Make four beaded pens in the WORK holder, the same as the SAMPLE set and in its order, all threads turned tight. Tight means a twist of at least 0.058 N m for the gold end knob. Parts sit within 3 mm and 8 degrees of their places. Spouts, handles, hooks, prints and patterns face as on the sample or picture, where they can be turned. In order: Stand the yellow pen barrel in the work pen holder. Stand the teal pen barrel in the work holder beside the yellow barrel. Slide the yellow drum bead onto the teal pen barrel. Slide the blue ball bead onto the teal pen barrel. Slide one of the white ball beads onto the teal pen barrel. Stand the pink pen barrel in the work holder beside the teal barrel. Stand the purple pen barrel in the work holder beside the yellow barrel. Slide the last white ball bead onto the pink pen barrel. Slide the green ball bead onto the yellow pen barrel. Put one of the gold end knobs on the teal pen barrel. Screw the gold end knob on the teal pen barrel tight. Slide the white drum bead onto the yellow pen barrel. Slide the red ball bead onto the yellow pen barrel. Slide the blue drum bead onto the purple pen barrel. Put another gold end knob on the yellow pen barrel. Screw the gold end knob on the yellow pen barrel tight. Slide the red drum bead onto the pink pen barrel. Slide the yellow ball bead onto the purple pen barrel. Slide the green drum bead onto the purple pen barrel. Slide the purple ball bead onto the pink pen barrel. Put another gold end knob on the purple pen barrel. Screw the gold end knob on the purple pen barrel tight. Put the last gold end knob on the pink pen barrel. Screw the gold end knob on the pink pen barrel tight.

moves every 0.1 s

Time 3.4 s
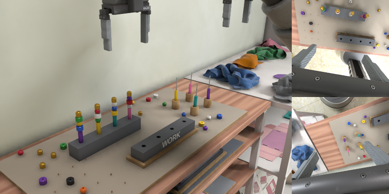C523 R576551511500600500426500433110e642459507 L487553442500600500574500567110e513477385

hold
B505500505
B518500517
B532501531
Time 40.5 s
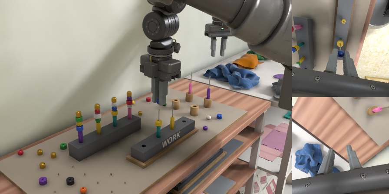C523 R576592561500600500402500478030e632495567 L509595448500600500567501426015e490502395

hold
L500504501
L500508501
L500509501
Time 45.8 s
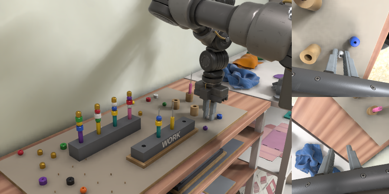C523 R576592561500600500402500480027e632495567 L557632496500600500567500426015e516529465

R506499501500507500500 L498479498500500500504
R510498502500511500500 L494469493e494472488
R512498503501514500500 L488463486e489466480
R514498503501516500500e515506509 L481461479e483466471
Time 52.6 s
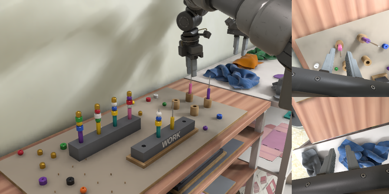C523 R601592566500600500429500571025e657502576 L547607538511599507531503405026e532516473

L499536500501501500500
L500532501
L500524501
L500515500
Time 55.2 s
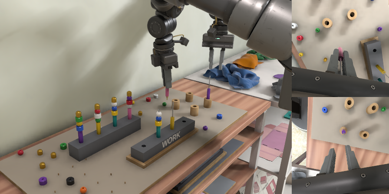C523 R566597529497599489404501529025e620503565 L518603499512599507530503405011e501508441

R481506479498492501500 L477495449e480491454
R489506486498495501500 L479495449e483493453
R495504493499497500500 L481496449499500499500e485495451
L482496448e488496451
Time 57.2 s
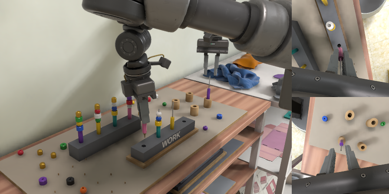C523 R561601523498599487403501522025e612506562 L498604436512599504531500405011e487513376

R499525501 L499518501499500503497
R499533501 L500517501500500501497
R500535500 L500517500500500500497
R500532500e492520501 L500516499
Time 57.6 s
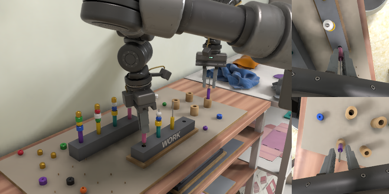C523 R561615524497599487402500521025e609515563 L498612436510599503531500405011e486517378

R500524500 L500513500
R500514500 L500509500
R501507500 L501508500e498510500
L501509500e498511500
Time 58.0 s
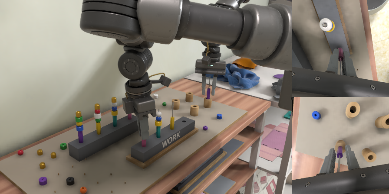C523 R561620524497599487402500522025e607519563 L498616436510600503531500405011e485521379

L501508500e498509500
L500507500
L500505500
L501503500
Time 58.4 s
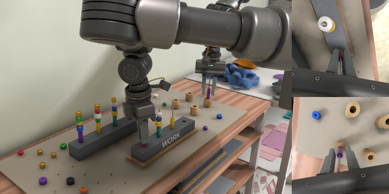C523 R561620524497599487402500522025e607519563 L498619436510599503531500405011e484524379

hold
hold
R500500500500499500483 L500500500500500500510
hold
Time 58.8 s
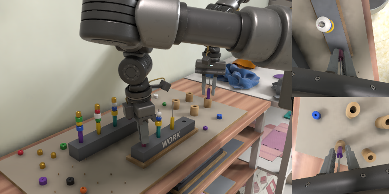C523 R561620524497599487402500521025e607519563 L498619436510599503531500405011e484524379

hold
hold
hold
hold
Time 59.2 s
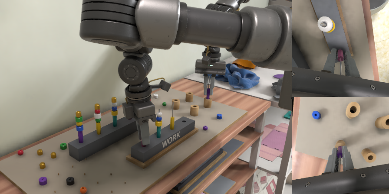C523 R561620524497599487402500521011e607519563 L498619436510599503531500405021e484524379

R501498500500500500497 L501498500
R500493500500500500497 L501489500
R500486499500500500497 L500478500500501500505
R500477499500500500497 L500465500500505500500
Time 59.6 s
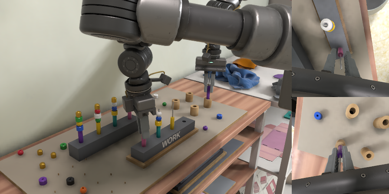C523 R561616524497599487402500521010e607517563 L498612436510599503529500404021e485521378

R498472496 L498457500500510501500
R493476487 L485455503500514501500e508471501
R487483476500500500497 L471460507499517501500
R482488470500500500497 L459469515499518502500
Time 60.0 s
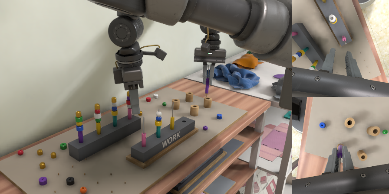C523 R557607517497599487402500521010e606511559 L490594439509600501508500400026e487510378

R481491469 L454479523500518502500e502481532
R482493469 L454488530500518502500e502484542
R483493469 L458494536500518502500e501491550
R483493469 L464504541500518503500e500500555
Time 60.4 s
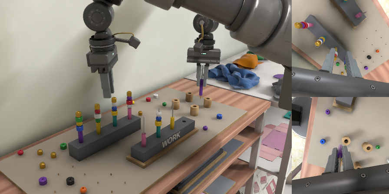C523 R549604503497599487402500521010e596509549 L471589453506600499481500402026e489504395

R481493468 L469514545500518503500e501508558
R481495468 L476527544501518502500e502515555
R482495468 L483536539501518502500e501524547
R482495468 L490545532501518503500e498534536
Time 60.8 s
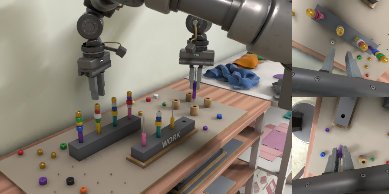C523 R540601490497599487402500521010e588509538 L463601471504600498456500410026e490510418

R482496468 L495551525501518503500e496541525
R484498471 L497551516501516502500e496539516
R486499474499501500500 L499546509501514502500e496536509
R489501481 L500536504501511501500
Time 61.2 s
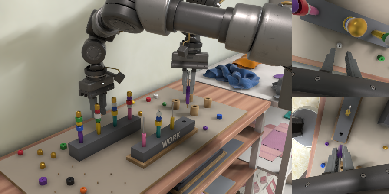C523 R533601478497599486402500522010e581509526 L462621477501600499437500423026e489526427

R493503488 L501525502501508501500
R497502495 L500512501
hold
hold
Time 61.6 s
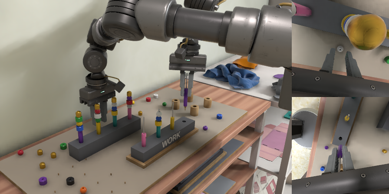C523 R532601476497599486402500522010e579511523 L462626477500600500433500426026e489531427

R501500500
R500500499 L500501500
R499503494 L501505500
R498506489501499500500 L502510500
R498510492 L501513500
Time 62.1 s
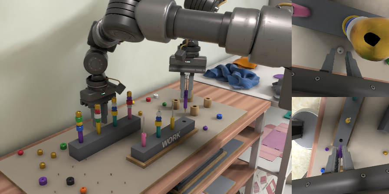C523 R531603474497599487402500521010e578512521 L462628477500600500433500426026e489532428

R499512497 L500514500
R500514500 L500511500
R501516501 L501506500
R501516500
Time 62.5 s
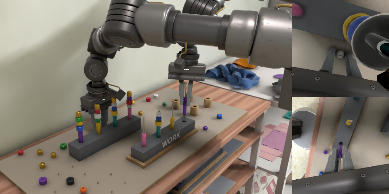C523 R531609473497599487402500521010e577516520 L462632477500600500433500426026e489535428

R500516499
R500513499 L500500500
R500510500
R500509501
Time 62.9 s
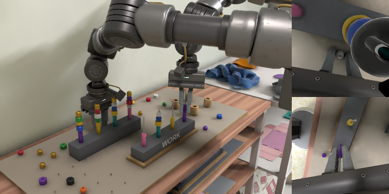C523 R531615473497599487402500521010e576520520 L462633477500600500433500426026e489535428

R500509501
R500508500
R500507500
R500505500
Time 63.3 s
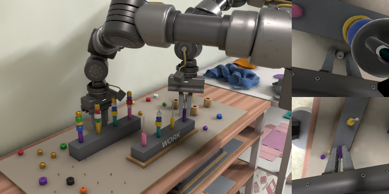C523 R531618473497599487402500521010e575522519 L462633477500600500433500426026e489535428

hold
R501501500
R501500500500500500510 L500499500501500500485
hold
